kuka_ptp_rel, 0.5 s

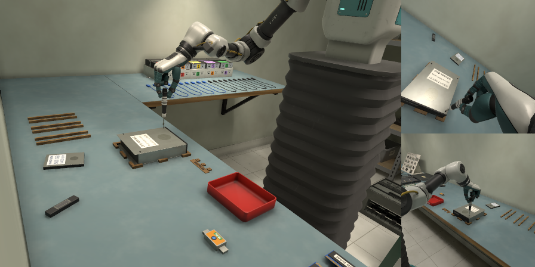R joints -12 41 118 17 -64 37, 414 -395 960, 8 0 -100, 96 -26 8, 3, tips 18 34 124, 15 62 125, 7 44 66, -9 41 58, -20 39 54. Torso joints 456. Base. Camera 978 338 1226, -66 -64 -40, -72 68 9

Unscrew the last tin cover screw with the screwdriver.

PTP_REL {A1 2.41, A2 15.79, A3 -8.15, A4 47.24, A5 11.22, A6 -49.18}
GRIP(0.0)
